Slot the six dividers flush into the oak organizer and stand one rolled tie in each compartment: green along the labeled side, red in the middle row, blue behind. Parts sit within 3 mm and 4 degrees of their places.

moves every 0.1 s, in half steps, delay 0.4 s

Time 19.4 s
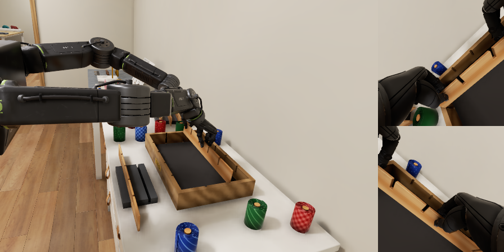C521 R525598457498600503594500535000t512533604i520545606m505545605r491536547l482535542e471541379 L510597497498600503407499463000t513469604i521457606m506457605r492465547l482465542e418529498

R500538497 L500534500
R500532497 L500520497
L500508497
hold
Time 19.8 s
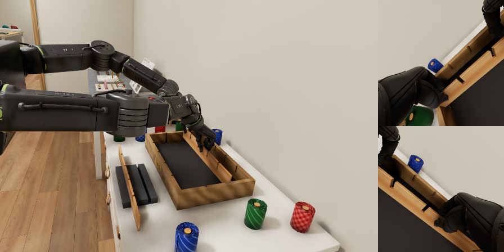C521 R525604457499600502594500535000t512533604i520544606m505545605r491536547l482535542e470547380 L510603497499600502407500463000t513469604i521457606m505457605r492465547l482465542e419532498

hold
hold
Rt504533481i495482491m499487492 Lt505468483i493519490m498512492r500499500
R500498497t501512496i499494498m500495498 L502498499t502488496i498507498m499504498r500499500
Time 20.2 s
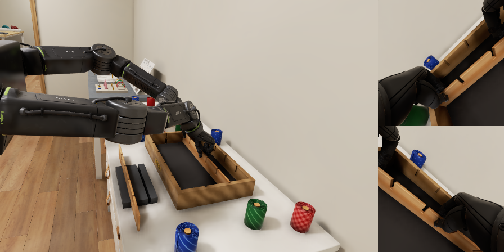C521 R525609457499600502594500535000t512532604i520544606m505545604r491536547l482535542e469551381 L510608497499600502407500463000t513469604i521457606m505457604r492465547l482465542e419535497

Rt500499500i500501500m499500500 L500496497t500501500i500499500m500499500r500501500
R500492497t500499500m499501500 L500494497r500501500
R499472496t500499500i500502500m500502500 L497486497t500500499i500496501m500498500
R495446494t500500499i499503500m500503500 L497476497t500500499m500497500
R480420485t500497499i499507500m500506500r500499501l500500501 L497462497t500503499i500491500m500494500r500500501l500500501
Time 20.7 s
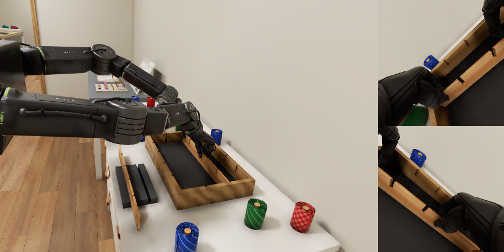C521 R525609457499600502594500535001t512531605i521544606m506545605r491536547l482535542e469551381 L510608497499600502407500463001t513471605i521458606m506457604r492464547l482465542e420535497

R460408473t501492499i500512500m500512501r500500503l500499503 L497454497t500508500i500484499m500488501r500501503l501502502
R431424453498500501500t501488500i500514500m500514501r500499504l501497504e538454417 L495446497t500515500i500482499m500484501l500501503
R406448435m500510501l500499503e538460404 L492442496t500514500i500483499m500484500r500501506l500502505e491468505
R387474424t500495500r500498503e531452402 L485436491t500508500m500489500
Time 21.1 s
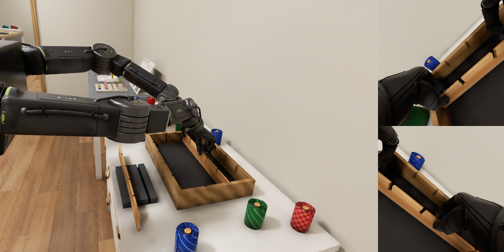C521 R524603457499600502594500535008t512528605i520548606m505548605r491536547l482535542e471548378 L510605497499600502407500463008t513474604i520455606m506453604r492465547l482465543e419533498

R378488419498500501500t500499500r500499504l500500501 L477434490499500498500t500502500l500500503
R375496416r500499504l501500501 L467436485r500500502l501500502
R373500417r500500502l501500501 L459440484497500500500l501500502
R375500416496498501500r500500501l500500501e497386464 L454446481
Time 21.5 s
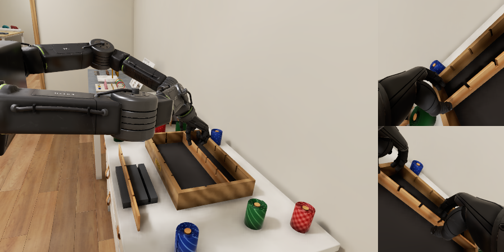C521 R512593449500600503594499535032t513517605i520561606m505561606r491535551l481533546e477540364 L509597496499600502407500463041t513489604i520435605m506435605r492466553l482467547e417528499

R375502419l500500501e486344486 L448450480
R377502412l500500501e476338499 L447454479
R378504411l500500501e471380506 L446458482497500500500
R382510415l500500501e473414511 L451464481
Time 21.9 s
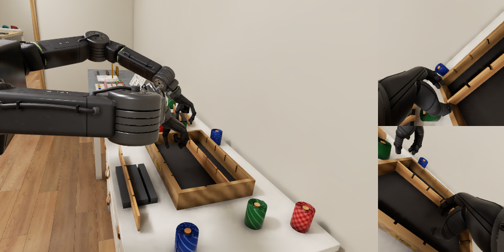C521 R492592437501600503593498536032t513517605i520562606m505562606r492534555l482533547e480535352 L504587494500600502407500463042t513488604i520434605m506433605r492466555l482467550e411522503

R393520422l500500501e475436526 L459468482
R421538443e485472533 L465474485r500500501
R450548464496502501500e495502538 L471478487
R475542482l501500501 L480486491
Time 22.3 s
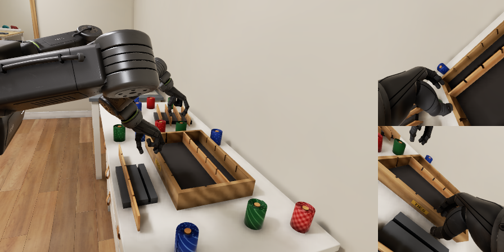C521 R475593425501600502593498536032t513517605i520562606m505562606r492534555l482533548e477516352 L497581492500600501407500463042t513488604i520434605m506433605r492466555l482467550e406518506

hold
L495496497
hold
hold
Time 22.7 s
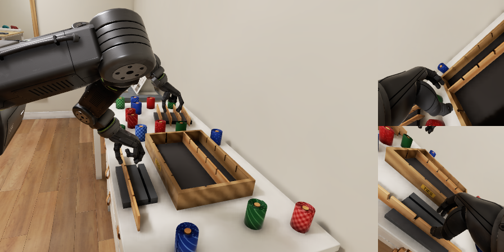C521 R463598416501600501594499535032t513517605i520562606m505562606r492534555l482533549e474509356 L491577489500600500407500463042t513488604i520434605m506433605r492466556l482467550e401516508

hold
hold
hold
R502500499
hold
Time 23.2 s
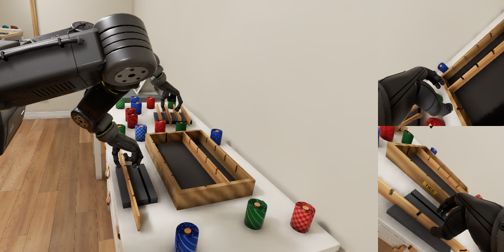C521 R462600416500600500594500535032t513517605i520562606m505562606r492534555l482533550e474511358 L490576489500600500407500463042t513488604i520434605m506433605r492466556l482467550e400515508

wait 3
R499528498t500505500i500494500m500494500
R499554498
R499560498t500505500
R499546498t500510498i500494498m500495498l500500499
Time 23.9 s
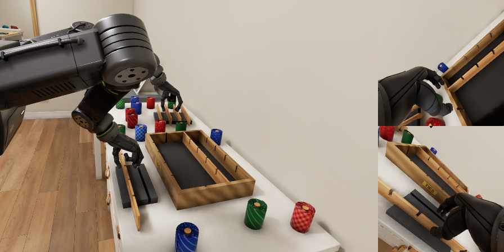C521 R463601416500600500594500535032t513517605i520562606m505562606r492534555l482533550e474511358 L490576489500600500407500463042t513488604i520434605m506433605r492466556l482467550e400515508

Rt500501500i500499500m500499500l500499500
R497510497
Rl500500501
hold
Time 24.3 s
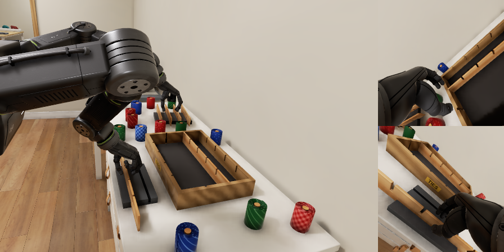C521 R463609416500600500594500535019t513524604i520555605m505555605r492534555l482533550e476517361 L491576489500600500407500463042t513488604i520434605m506433605r492466556l482467550e400515508

hold
Rt500505500i500493500m500494500
hold
Rt500505500i500493499m500494499
Rt500505500i500493499m500494499
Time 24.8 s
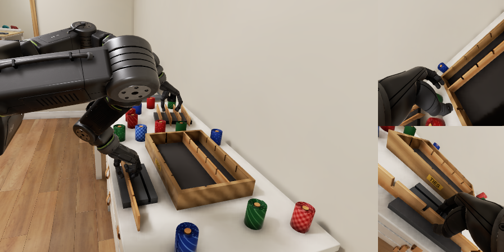C521 R463610416500600500594500535020t513523605i520556606m505555606r492534555l482533550e476519361 L490576489500600500407500463042t513488604i520434605m506433605r492466556l482467550e400515508

Rt500505500i500494500m500495500
Rt500505500i500495500m500495500
Rt500500499i500500499
Rt501517493i498491496m500493496r500500499l500500499
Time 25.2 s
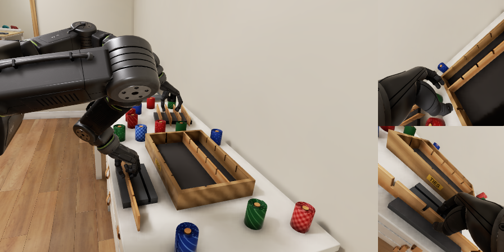C521 R463610416500600500594500535007t513528605i520547605m505548605r492534555l482533550e476519361 L490576489500600500407500463042t513488604i520434605m506433605r492466556l482467550e400515508

Rt504532483i496484492m499487491r500500498l500500498
Rt507541473i494479489m498481487r500500497l501500498
R497488497i495479488l501500498e497486500
R497468497i495479488r500500498l501500498e494470492
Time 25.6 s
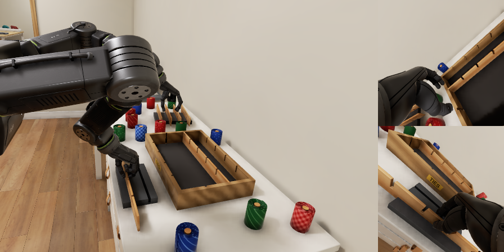C521 R463610416500600500594500535003t513529605i520545606m505545606r492534555l482533550e476519361 L490576489500600500407500463042t513488604i520434605m506433605r492466556l482467550e400515508

R499440498t506539474m498481487r500500498e490450482
R499412498r500500498l500500498e485430469
R512398508e480424462
R534400526r500500498l500500498e478432466
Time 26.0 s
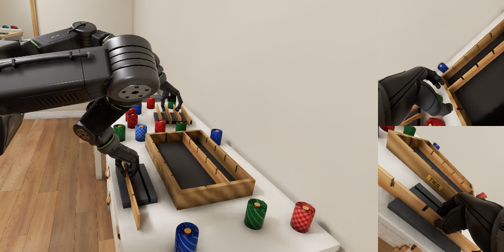C521 R463608416500600500594500535000t513532604i520544605m506544605r492534552l482533548e476517361 L491576489500600500407500463042t513488604i520434605m506433605r492466556l482467550e400515508

R563422549e484456480
R585452567e493482501
R601476577500498500500r500501498l500501498e499506521
R609490584e510534528
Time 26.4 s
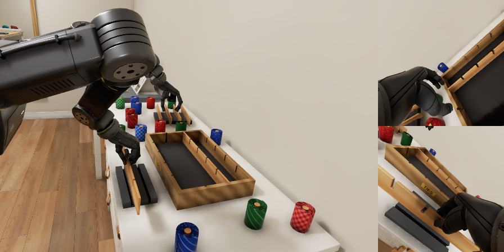C521 R465594417500600500594500535000t513532604i520544605m505544605r492533550l482533546e473506356 L490576489500600500407500463042t513488604i520434605m506433605r492466556l482467550e400515508

R611496585e518558532
R612498584e522578534
R610502581e516576541
R606504576i494478488r500501499l500501500e506566552
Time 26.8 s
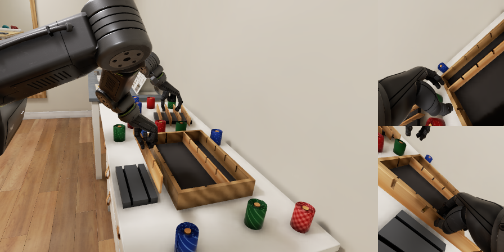C521 R477588427500600499593501535000t513532604i520544605m505544605r492534548l482534544e472504356 L490576489500600500407500463042t513488604i520434605m506433605r492466556l482467550e400515508

R589514565e499554555
R563526546
R537532527
hold
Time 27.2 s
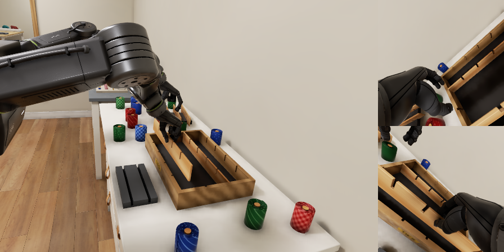C521 R497588443499600499593501536000t513532604i520544605m505544605r492534547l482534543e475516364 L490576489500600500407500463042t513488604i520434605m506433605r492466556l482467550e400515508

hold
hold
hold
hold
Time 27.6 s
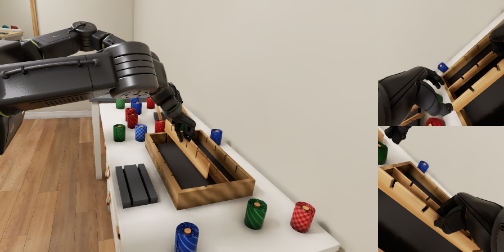C521 R506592450500600499593500536000t513532604i520544606m505544605r492535547l482535543e474522370 L490576489500600500407500463042t513488604i520434605m506433605r492466556l482467550e400515508

L497538503t500497500i500502500m500503500
L494574505500498500500t500495500i500505500m500505500
L496592501t500495500
L499584493t500496500i500504500m500505500e525536495
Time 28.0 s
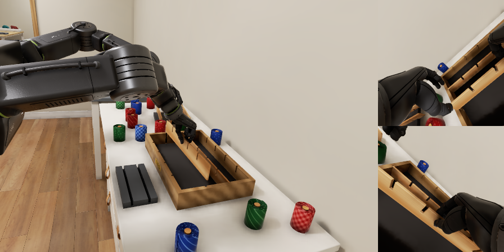C521 R506593450500600500593500536000t513532604i520544606m505544605r492535547l482535543e474522370 L490576489500600500407500463042t513488604i520434605m506433605r492466556l482467550e400515508

L501558489t500496500i500504500m500505500e521522494
L500534490i500504500m500505500
L499514493t500496500i500504500m500505500
Lt500496500i500504500m500505500
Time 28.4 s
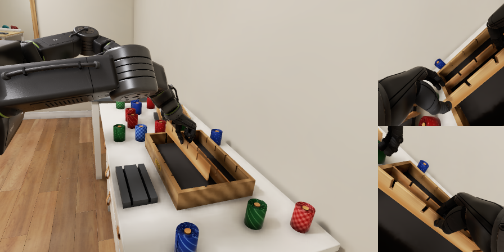C521 R506593450500600500593500536000t513532604i520544606m505544605r492535547l482535543e474522370 L490588490499600500407499463032t513483604i520438605m506439605r492466556l482467550e402521509

Lt500496500i500504500m500505500
Lt500496500i500504500m500505500
Rt507538475i494478487r499501500 Lt500496500i500504500m500505500
Lt500496500i500504500m500505500
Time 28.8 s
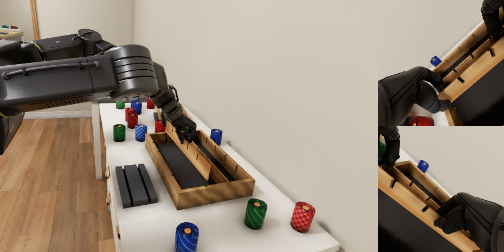C521 R506593450500600500593500536000t513532604i520544606m505544605r492535547l482535543e474522370 L490593489500600500407500462023t513479604i520443605m506445605r492466556l482467550e403522508

Lt500496500i500504500m500505500
Lt500496500i500504500m500505500
R499500498503500500500 L499498498502500499500t500496500i500504500m500505500
R500504500504500502500 L500500500503500500500t500495500i500504500m500504500
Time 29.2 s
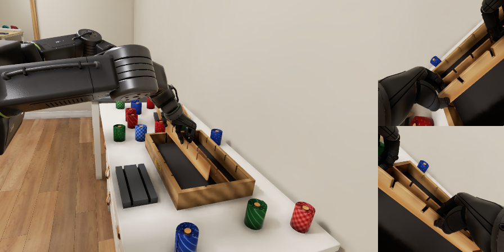C521 R506593450500600500593500536000t513532604i520544605m505544605r491536547l482535543e474522370 L491593489500600500407500462013t513475604i520448605m506451605r492466556l482467550e403522508

R500510500505502503500 L503504500504502502500t499500500i500504500m500501499
R502514499 L503508500504502502500i500505500
R500512497504502502500 L502506499504502502500t500497499i500503500m499503499
Lt502480493i498506497m499510496r500500498l500500499
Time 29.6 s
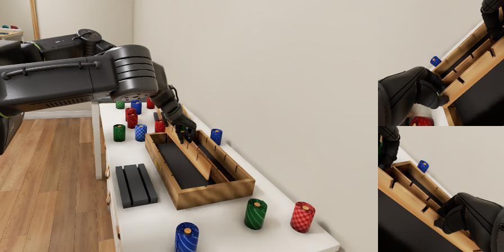C521 R506593450500600500593500536000t513532604i519544605m505544605r491536547l482535543e474522370 L491593489500600500407500463005t513472605i520452605m506455606r492466556l482467550e403522508

L499500498t505465483i496513493m498517491l500500498
Lt507458472i495519488m497521485r500500497
Lt507460473l501500498
Lt507460473m497523485r500500498l501500498
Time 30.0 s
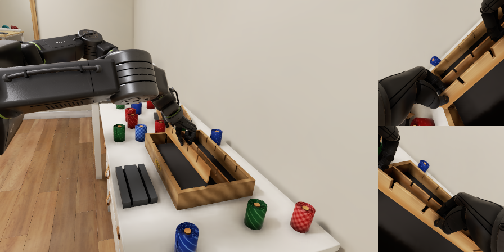C521 R506595450499600502594500535000t513532604i519544605m505544605r491536547l482535543e475524370 L491594489499600502407500463003t512472605i521456606m505456606r492466556l482467550e404523508

R499500496502500499500 L497498497502500499500i495520489r500500498
R498504494503500497500 L496498495504498499500i496520489r500500498l500500498
R498506494504500499500 L496500495
R498506494 L496502495m497523484r499500498l500500498
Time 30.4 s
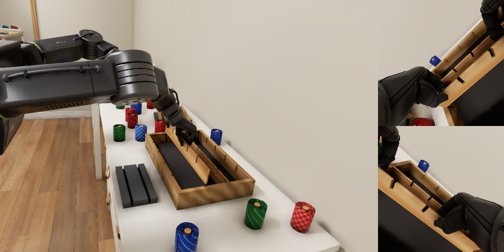C521 R506595450499600503594500535000t513532604i519544605m505544605r491536547l482535543e475524369 L491594489499600503407500464000t513468604i519456605m506456606r492466553l483467548e404523508

R500506497 L499504496
R502504499 L502502499t506461474r500500498l500499498
R504502499 L504502502
R506500501 L506500501
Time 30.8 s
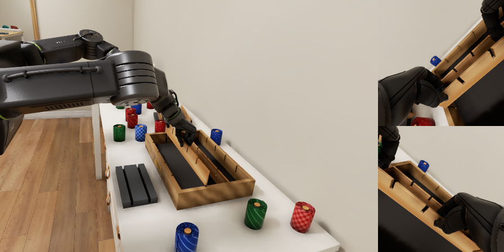C521 R506596450499600505594499535000t513532604i519544605m505544605r491536547l482535543e475525369 L491594489499600505407501463000t513468604i519456605m506456606r492467550l483467545e405523507

R504502499 L503502500r500499499l500499499
R500504497 L499504498
R497504497 L495504497
hold
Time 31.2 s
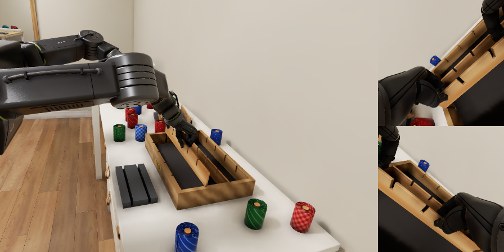C521 R507597450499600505594499535000t513532604i519544605m505544605r491536547l482535543e475526369 L492595489499600505407501463000t512468604i519456605m506456606r492467549l482466544e405523507

Lm497524483r499499499
R499500496
hold
hold
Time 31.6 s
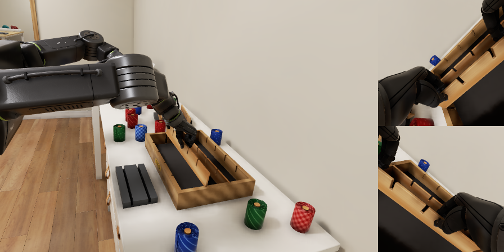C521 R507598450499600505594499535000t513532604i519544605m505544605r491536547l482535543e475526369 L492596489499600505407501463000t512468604i519456605m506456606r492466548l482465543e405524507

R499510496 L497510497
R499522496499500498500 L499522496
R499534496e503538500 L499536496
R499542496e504548505 L499542498
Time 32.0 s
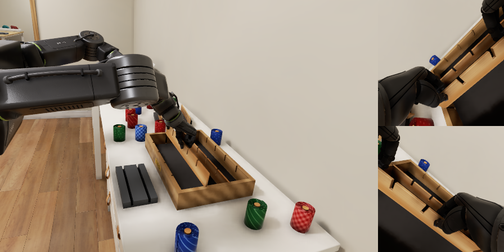C521 R507598450499600505594499535000t513532604i519544605m505544605r491536547l482535543e475526369 L491596489499600505407501463000t512468604i519456605m505456606r491465547l482465543e405524507

R500548497e501544502 L499544498
R502546499 L502548499
R502538499 L502536499
R500530497 L502520499
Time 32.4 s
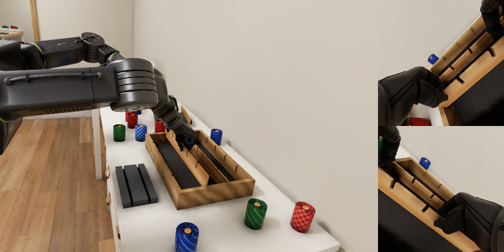C521 R506602450500600504593499536000t513532604i519544605m505544605r491536547l482535543e476530369 L491600489499600505407501463000t512468604i519456605m505456606r491465547l482465543e406526507

R502520496 L500508497
hold
hold
Lt507460473i496518490r500499500
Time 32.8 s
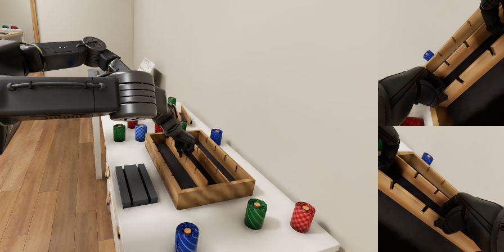C521 R506607450500600504593499535000t513532604i519543605m505544604r491536547l482535543e476534370 L491607489499600505407501463000t512469604i519457605m505457606r491465547l482465543e408530506

hold
hold
Rt503522491i498489495m500490495 Lt503477490i498509496m499512493
R502498499t500501500i500499500m500499500 L500498500t500499500i499500500m500501500r500501500
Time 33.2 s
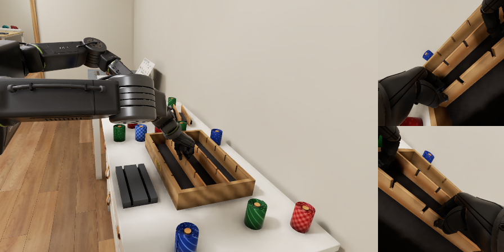C521 R506609450500600504593499535000t513531604i519543605m505544604r491536547l482535543e475535370 L491608489499600505407501463000t512469604i519457604m505457606r491465547l482465543e408530506

Rt500499500i500501500m499501500 L500496500t500501500i500499500m500499500
R500494500t499500499i499502500m497502500 L500492500t500501500i500498500m501498500
R499474498t500500499i500503500m499503500 L499472498t500500499i500497500m500497500e497482500
R497448497500498500500t500500499i499503500m500503500 L498448501t500501499i500497500m500497500e493468501
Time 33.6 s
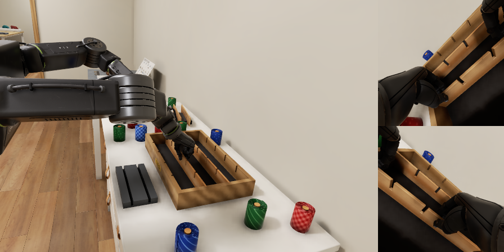C521 R506609450500600504594499535000t513530604i521543605m507544604r491536547l482535543e475535370 L491608489499600505407501463000t512470604i519457605m504457606r491464547l482465543e408530506

R497426493500486497500t500494499i499510500m500509500r500500501l500499502 L499424521503504500500t500505499i500491500m500490499r500500503l500500502e481456505
R495418484498474494500t500488500i500515500m500514501r500498505 L502416547507506502500t501511499i501486500m500485499r500501503l500501503
R489422470497462493500t500484500i500518500m500518501r500499504l501498505 L506432583511510504500t501512500i501484501m500484500r500501506l500501505e474484513
R485430453495456491500t500489500l500500503 L507458610514510504500t500508500m500489500l500501504e479506515
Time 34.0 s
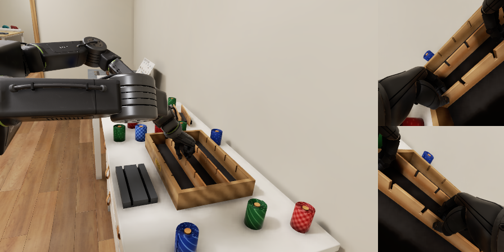C521 R507607450499600504594499535006t513527604i520546605m505546604r491536547l482535543e476535370 L492606489499600504407501463007t512474605i519454605m505454606r492465547l482465543e408529507

R481446438495452491500t500495500i500507500r500500502l500500503 L508482630515512506500l500500502
R478460425495452491500 L509492637515512506500r500500502l500500501
R476472419497452493500r500500502e503468402 L510496639517512505500r500500502l500500501
R475478415497452493500l501500501 L510498639515510503500
